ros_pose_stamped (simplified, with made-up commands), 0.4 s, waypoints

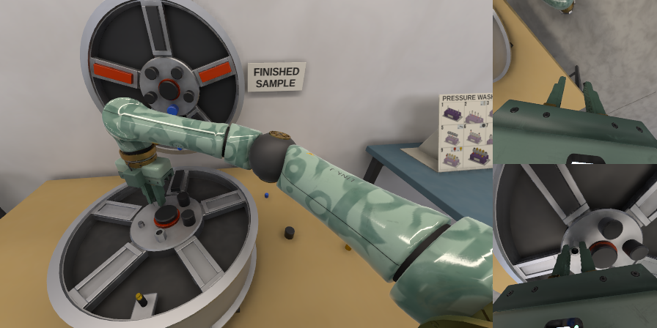R 605 -33 183, 0 0 -100, -73 -69 0, 18. L 385 423 269, -1 0 -100, -28 96 0, 35. Base. Head -32 34. Camera 187 -47 527, 71 -44 -56, -52 -85 0
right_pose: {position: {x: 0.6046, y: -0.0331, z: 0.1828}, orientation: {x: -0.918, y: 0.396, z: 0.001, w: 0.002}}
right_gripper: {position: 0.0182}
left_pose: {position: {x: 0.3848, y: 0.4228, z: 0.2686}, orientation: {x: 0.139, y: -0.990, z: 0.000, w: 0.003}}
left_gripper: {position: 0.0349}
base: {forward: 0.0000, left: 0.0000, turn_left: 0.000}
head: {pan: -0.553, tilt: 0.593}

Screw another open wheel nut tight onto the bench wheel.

right_pose: {position: {x: 0.6051, y: -0.0329, z: 0.1822}, orientation: {x: -0.672, y: 0.741, z: 0.001, w: 0.001}}
right_gripper: {position: 0.0002}
left_pose: {position: {x: 0.3850, y: 0.4228, z: 0.2686}, orientation: {x: 0.139, y: -0.990, z: 0.000, w: 0.003}}
